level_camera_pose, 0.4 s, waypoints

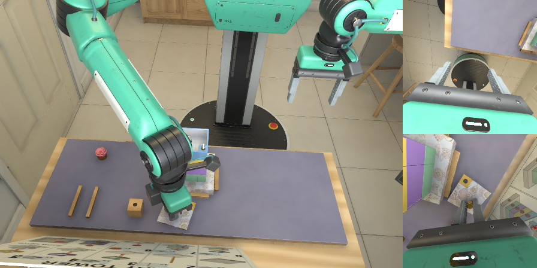R -50 641 354, 0 100 -1, 47 -1 -88, 14. L 265 470 551, 0 100 0, -100 0 6, 84. Base. Camera 1432, 2 74 68, 100 -3 0
R488660339500600499547499412014 L566617388500600500400500506084 B500500500

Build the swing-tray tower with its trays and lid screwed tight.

R488658338500600499547499412013
